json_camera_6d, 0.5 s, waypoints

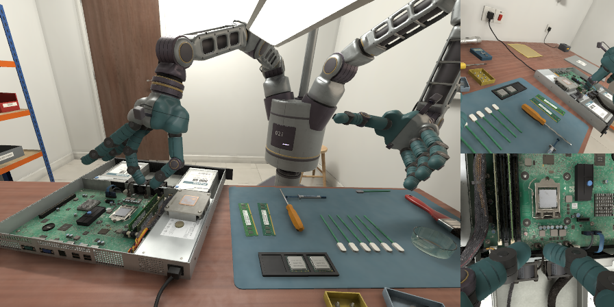R -232 67 581, -25 96 11, -96 -26 8, 15, tips 0 -24 232, 37 160 210, 0 20 235, -37 160 210. L 394 -29 548, -83 23 -50, -52 -64 56, 202, tips 0 120 232, 37 -117 234, 0 -117 234, -37 -117 234. Camera 358, 4 -93 -36
{"right": {"position": [-0.232, 0.067, 0.581], "rotation": [-0.105, 0.090, -0.990, -0.962, -0.262, 0.078], "gripper": 0.015, "thumb": [0.000, -0.024, 0.232], "index": [0.037, 0.160, 0.210], "middle": [0.000, 0.020, 0.235], "ring": [-0.037, 0.160, 0.210]}, "left": {"position": [0.394, -0.029, 0.548], "rotation": [0.194, -0.729, -0.656, -0.520, -0.644, 0.561], "gripper": 0.202, "thumb": [0.000, 0.120, 0.232], "index": [0.037, -0.117, 0.234], "middle": [0.000, -0.117, 0.234], "ring": [-0.037, -0.117, 0.234]}}

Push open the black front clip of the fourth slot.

{"right": {"position": [-0.232, 0.075, 0.584], "rotation": [-0.101, 0.081, -0.992, -0.964, -0.256, 0.077], "gripper": 0.015, "thumb": [0.000, -0.024, 0.233], "index": [0.037, 0.166, 0.205], "middle": [0.000, 0.020, 0.235], "ring": [-0.037, 0.166, 0.205]}, "left": {"position": [0.394, -0.029, 0.548], "rotation": [0.195, -0.729, -0.656, -0.521, -0.644, 0.561], "gripper": 0.202, "thumb": [0.000, 0.120, 0.232], "index": [0.037, -0.117, 0.234], "middle": [0.000, -0.117, 0.234], "ring": [-0.037, -0.117, 0.234]}}
